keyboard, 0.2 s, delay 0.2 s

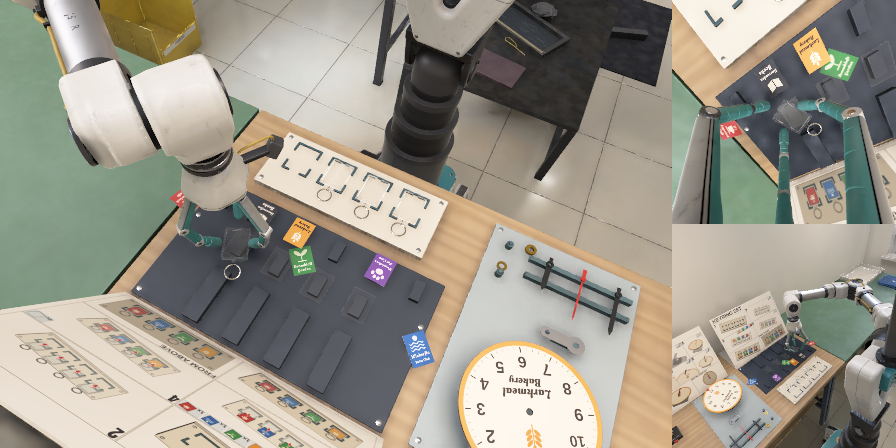R -129 618 338, 0 100 7, -2 7 -100, 48, tips 0 -31 199, 26 15 200, -26 15 200. Camera 644, 3 87 50, 100 -4 0

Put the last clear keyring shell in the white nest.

> x24 thumb 0 2 -1 index -3 -2 -2 middle 3 -2 -2
